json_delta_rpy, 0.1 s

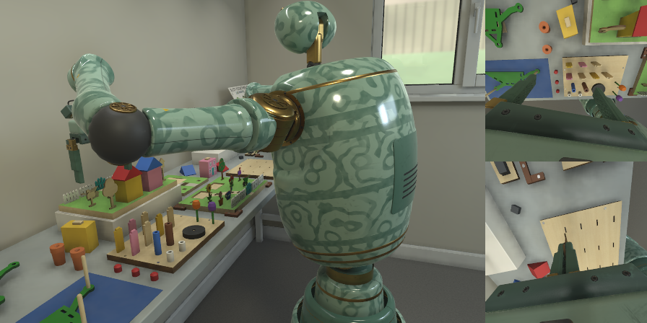R 609 -414 99, 0 0 -100, -97 -26 0, 2. L 404 439 207, 0 0 -100, 0 -100 0, 110. Base. Camera -338 862 420, 61 -75 -25, -79 -62 -5

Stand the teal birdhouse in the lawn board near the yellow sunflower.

{"right": {"position": {"x": -4.1, "y": 17.5, "z": 2.5}, "grip": 0.00}}
